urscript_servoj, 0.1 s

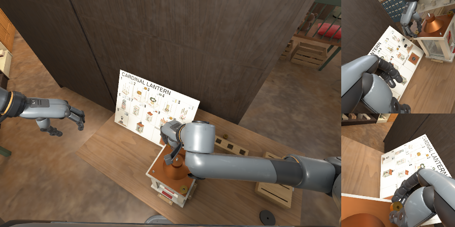R joints 31 47 -71 136 13 -72 58, 391 8 1064, -1 1 -100, 83 55 0, 15, tips 16 29 123, 25 60 125, 6 63 124, -14 42 56. L joints 94 124 -122 120 -47 46 104, 384 329 1168, 0 1 -100, -50 87 1, 45, tips 17 -16 123, 26 -77 125, 6 -77 125, -13 -40 66. Torso joints 853. Base. Head 1 53. Camera 123 1 1600, 61 1 -80, 2 -100 0
servoj([0.5444, 0.8201, -1.2349, 2.3661, 0.2325, -1.2637, 1.0037]) # right
rq_move(214) # right
set_thumb([0.016, 0.029, 0.123]) # right
set_index([0.025, 0.060, 0.125]) # right
set_middle([0.006, 0.063, 0.124]) # right
set_ring([-0.014, 0.042, 0.056]) # right
servoj([1.6380, 2.1618, -2.1228, 2.0937, -0.8163, 0.7977, 1.8195]) # left
rq_move(137) # left
set_thumb([0.017, -0.016, 0.123]) # left
set_index([0.026, -0.077, 0.125]) # left
set_middle([0.006, -0.077, 0.125]) # left
set_ring([-0.013, -0.040, 0.066]) # left
set_torso([0.853])
set_base([0.000, 0.000, 0.0000])
set_head([0.0165, 0.9214])

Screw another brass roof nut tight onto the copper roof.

servoj([0.4763, 0.6045, -1.2512, 2.2859, 0.0012, -1.6389, 1.3472]) # right
rq_move(253) # right
set_thumb([0.018, 0.045, 0.118]) # right
set_index([0.024, 0.053, 0.123]) # right
set_middle([0.006, 0.056, 0.121]) # right
set_ring([-0.013, 0.042, 0.056]) # right
servoj([1.6381, 2.1579, -2.1234, 2.0915, -0.8152, 0.7961, 1.8199]) # left
set_index([0.027, -0.077, 0.125]) # left
set_base([0.000, 0.000, 0.0002])
